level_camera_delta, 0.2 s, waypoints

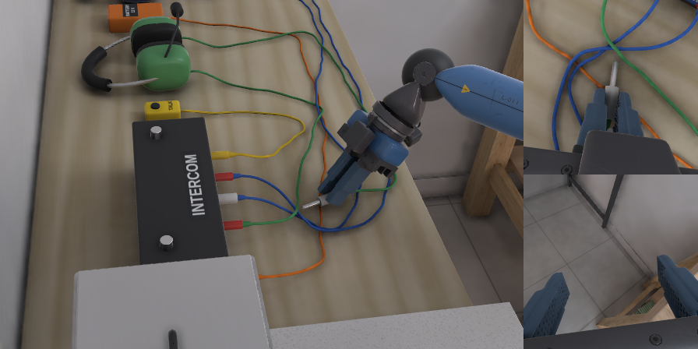R 712 645 1094, -56 67 49, 35 -35 87, 94. L 140 745 791, -55 78 -29, -46 0 89, 13. Base. Camera 772, 3 67 74, 100 -4 0

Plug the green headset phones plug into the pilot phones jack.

R501500500 L502465499500500500487 B500500500
